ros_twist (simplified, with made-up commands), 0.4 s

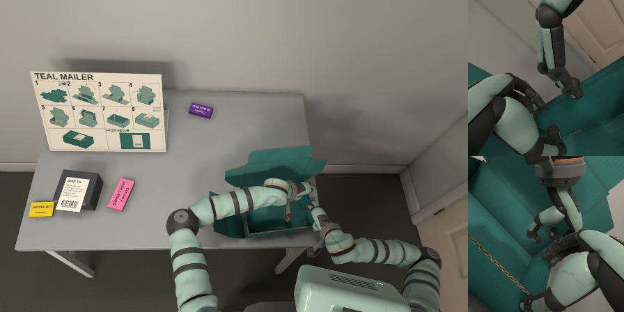R 448 -101 863, 26 4 -97, 95 15 26, 55, tips 12 6 105, 17 73 106, 3 73 105. L 531 -86 849, 9 -19 -98, -45 87 -21, 15, tips 14 -20 91, 14 -58 89, 5 -37 63. Base. Camera 79 243 1974, 47 -8 -88, -3 -100 7

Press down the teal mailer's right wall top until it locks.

right_twist: {linear: {x: 0.018, y: 0.003, z: -0.025}, angular: {x: 0.00, y: 0.00, z: 0.00}}
right_gripper: {position: 0.054}
right_thumb: {thumb_x: 0.000, thumb_y: 0.000, thumb_z: 0.000}
right_index: {index_x: 0.000, index_y: 0.000, index_z: 0.000}
right_middle: {middle_x: 0.000, middle_y: 0.000, middle_z: 0.000}
left_twist: {linear: {x: 0.000, y: 0.001, z: 0.001}, angular: {x: 0.00, y: 0.00, z: 0.00}}
left_gripper: {position: 0.017}
left_thumb: {thumb_x: 0.000, thumb_y: 0.000, thumb_z: 0.000}
left_index: {index_x: 0.000, index_y: 0.000, index_z: 0.000}
left_middle: {middle_x: 0.000, middle_y: 0.000, middle_z: 0.000}
cmd_vel: {linear: {x: 0.000, y: 0.000}, angular: {z: 0.000}}
